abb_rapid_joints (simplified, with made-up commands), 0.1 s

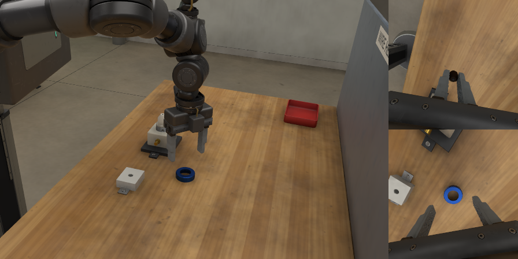R joints 108 13 -122 97 -61 14 -136, 535 -130 77, 0 0 -100, 78 62 0, 76. L joints 128 34 -125 116 -66 23 76, 479 269 196, 0 0 -100, 100 0 0, 17. Torso joints 759. Base. Camera 603 -946 575, -6 88 -47, 99 10 6
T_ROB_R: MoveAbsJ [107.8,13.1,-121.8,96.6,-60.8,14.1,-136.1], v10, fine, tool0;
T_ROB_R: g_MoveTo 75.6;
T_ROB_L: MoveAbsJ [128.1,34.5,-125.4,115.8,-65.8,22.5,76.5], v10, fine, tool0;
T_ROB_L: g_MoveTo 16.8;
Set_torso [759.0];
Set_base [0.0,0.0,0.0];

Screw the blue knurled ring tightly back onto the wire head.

T_ROB_R: MoveAbsJ [104.4,12.7,-123.0,95.1,-59.2,11.4,-136.9], v150, fine, tool0;
T_ROB_R: g_MoveTo 63.6;
T_ROB_L: MoveAbsJ [128.1,34.5,-125.4,115.8,-65.8,22.6,76.4], v10, fine, tool0;
T_ROB_L: g_MoveTo 10.9;
